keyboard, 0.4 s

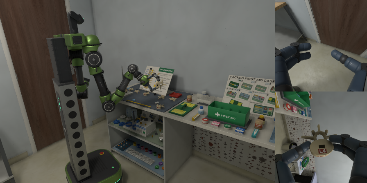R 135 390 1301, 88 15 -46, 12 -99 -10, 40, tips 0 -30 130, 12 24 129, -12 30 131. L -791 645 2106, -87 48 14, 29 24 93, 42, tips 0 30 129, 12 -29 131, -12 -29 130. Base. Camera 1507, -2 32 95, 100 6 0

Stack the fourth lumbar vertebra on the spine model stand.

R> a13 f7 w90 i10 q4 l1 x15
